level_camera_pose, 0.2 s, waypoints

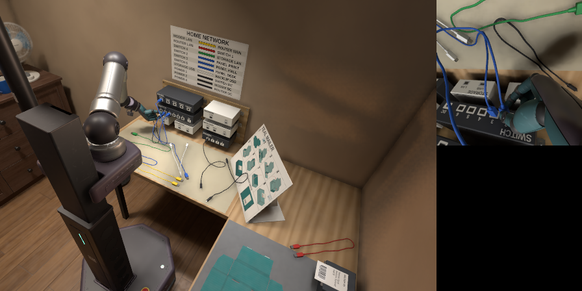R -279 860 1282, 96 -1 28, -1 100 7, 0, tips 18 38 124, 17 58 125, 7 45 63, -10 43 56, -22 41 51. Base. Camera 997, 6 64 76, 100 -9 0
R430715570596499528499600507000t500500500i500500500m500500500r500500500l500500500 B500500500

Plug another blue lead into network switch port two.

R430715569596499528499600507000t503524490i503476488
